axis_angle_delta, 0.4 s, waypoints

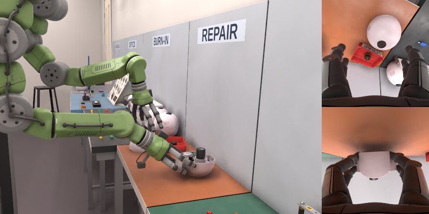R 513 -134 41, 82 1 -57, -2 100 0, 50, tips 18 -36 146, 18 30 146, -18 58 149, -18 -52 147. L 448 126 119, 24 9 -97, -32 95 1, 126, tips 18 74 147, 18 -74 147, -18 -74 147, -18 74 147. Base. Camera 191 -974 402, 27 94 -19, 96 -27 2

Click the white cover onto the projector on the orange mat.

right position: 0.0 0.0 -0.1; rotation: -0.09 0.99 0.14 0.4; gripper: 3.5; thumb: 0.0 1.8 -0.4; index: -0.3 -3.3 -1.3; middle: -0.4 -4.4 -0.3; ring: -0.3 5.0 -0.9
left position: -1.2 2.9 -2.5; rotation: -0.36 0.89 -0.29 7.0; thumb: 0.0 0.0 0.0; index: 0.0 0.0 0.0; middle: 0.0 0.0 0.0; ring: 0.0 0.0 0.0
base: 0.0 0.0 0.0
